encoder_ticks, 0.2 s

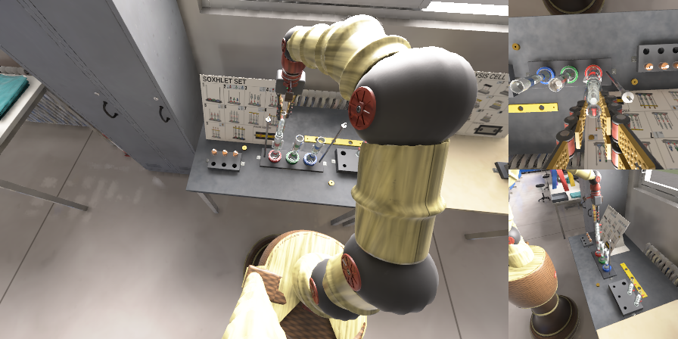R joints -25 13 25 82 0 59 14, 579 253 1115, 0 0 -100, -19 98 0, 19. Torso joints 268. Base. Camera 36 212 1736, 40 12 -91, 29 -96 0
1767,2196,2330,2986,2048,2725,2204,19,268,0,0,2048

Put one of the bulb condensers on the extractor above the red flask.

1766,2196,2333,2989,2048,2717,2205,15,268,0,0,2048
